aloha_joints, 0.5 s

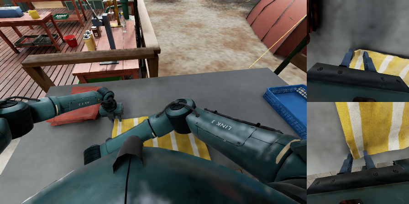R joints 59 -16 -114 77 -118 71 103, 248 153 811, 0 0 -100, 0 -100 0, 33. L joints 67 21 -103 62 -100 61 -134, 516 146 810, 0 -1 -100, 0 -100 1, 33. Torso joints 508. Base. Head -8 50. Camera 105 -11 1431, 64 -9 -77, -14 -99 0
[1.172, 0.374, -1.799, 1.088, -1.737, 1.069, -2.341, 0.30, 1.026, -0.281, -1.982, 1.337, -2.052, 1.242, 1.806, 0.30, 0.508, 0.000, 0.000, 0.000, -0.141, 0.874]

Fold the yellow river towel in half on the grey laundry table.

[1.174, 0.391, -1.799, 1.098, -1.736, 1.068, -2.348, 0.30, 0.870, -0.255, -1.817, 1.304, -2.222, 1.383, 1.707, 0.30, 0.506, 0.000, 0.000, 0.000, -0.140, 0.874]
